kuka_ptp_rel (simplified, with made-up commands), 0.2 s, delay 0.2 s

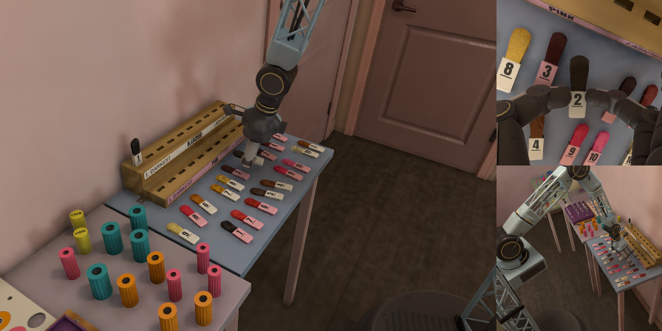R joints 5 59 -8 106 -1 2 84, 718 -163 841, 21 -15 -97, -4 -99 15, 15, tips 0 -21 158, 30 107 170, 0 17 160, -30 103 172. Torso joints 677. Camera 582 703 1464, 13 -79 -60, -98 -19 5

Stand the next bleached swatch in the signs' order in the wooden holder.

PTP_REL {A1 -5.32, A2 -0.49, A3 -3.42, A4 2.15, A5 0.86, A6 -8.03, A7 5.06}
GRIP(0.4)
SET_index({index_x 0.0, index_y -3.1, index_z 0.7})
